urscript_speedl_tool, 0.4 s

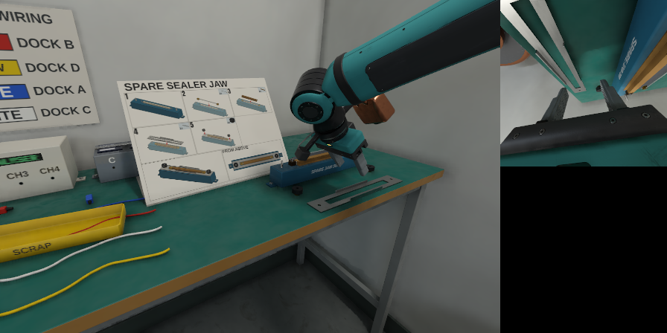R 250 217 542, 55 78 31, -49 0 87, 60. Camera 278, 0 37 93, 100 1 0

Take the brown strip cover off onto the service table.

speedl(in_tool([-0.013, 0.190, -0.044, 0.00, 0.00, 0.00]), a=5)
rq_move(189)
